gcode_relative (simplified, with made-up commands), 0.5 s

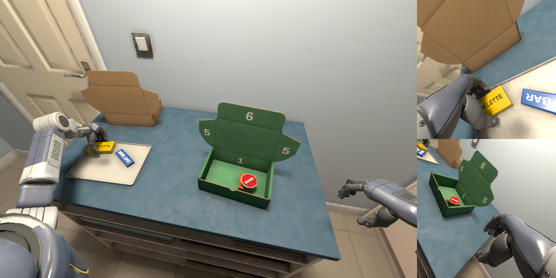R 380 -296 1027, 18 10 -98, 87 45 21, 49, tips 15 15 124, 21 79 125, 4 79 126, -12 79 122, -28 81 109. L 537 589 898, 0 0 -100, -97 -24 0, 64, tips 15 -8 125, 21 -87 125, 4 -88 126, -12 -88 122, -27 -90 109. Base. Head 12 45. Camera 113 18 1465, 69 15 -71, 21 -98 0

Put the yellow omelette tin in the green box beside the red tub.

T1 G91 G1 X0.0 Y0.0 Z0.0 A0.0 B0.0 C0.0 S48.8
T2 G91 G1 X-15.0 Y-4.0 Z-7.1 A0.0 B0.0 C0.0 S65.6
T2 M100 (thumb) 0.1 2.5 0.0
T2 M100 (index) -0.5 -1.5 0.0
T2 M100 (middle) 0.0 1.1 0.0
